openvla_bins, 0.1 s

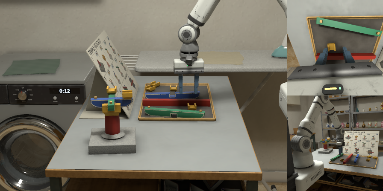R 172 -19 1839, 2 95 31, -100 2 0, 46. Base. Camera 648, -2 -95 -31

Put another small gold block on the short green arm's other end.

131 132 132 128 128 128 106 128 128 128
